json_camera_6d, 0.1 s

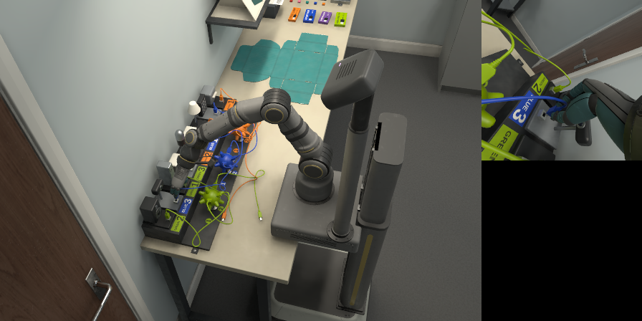R -225 115 1690, -23 60 77, -42 65 -63, 2, tips 12 29 105, 14 49 106, 6 37 55. Base. Camera 1491, -7 -64 -77
{"arm": {"position": [-0.225, 0.115, 1.690], "rotation": [0.880, 0.464, -0.101, -0.416, 0.653, -0.633], "gripper": 0.002, "thumb": [0.012, 0.029, 0.105], "index": [0.014, 0.049, 0.106], "middle": [0.006, 0.037, 0.055]}, "base": [0.000, 0.000, 0.000]}

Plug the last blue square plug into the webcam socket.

{"arm": {"position": [-0.226, 0.116, 1.693], "rotation": [0.917, 0.399, -0.019, -0.301, 0.661, -0.687], "gripper": 0.000, "thumb": [0.013, 0.038, 0.103], "index": [0.015, 0.041, 0.104], "middle": [0.006, 0.037, 0.056]}, "base": [0.000, 0.000, 0.000]}
